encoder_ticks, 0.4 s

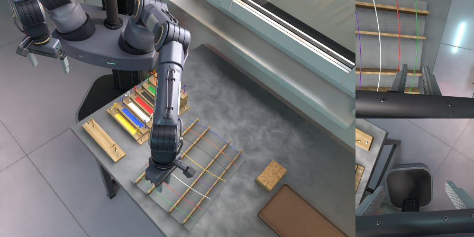R joints -27 22 0 111 -21 58 40, 376 -83 194, 0 0 -100, 0 -100 0, 110. L joints 18 60 7 39 -28 68 54, 674 412 109, 15 6 -99, 89 -45 11, 27. Torso joints 446. Camera 1032 468 1001, -57 -6 -82, -22 97 8
1738,2295,2050,3315,1808,2712,2507,110,2251,2727,2123,2487,1731,2826,2664,27,446

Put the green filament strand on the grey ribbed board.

1738,2296,2050,3314,1808,2712,2506,110,2227,2680,2120,2492,1738,2875,2668,27,446
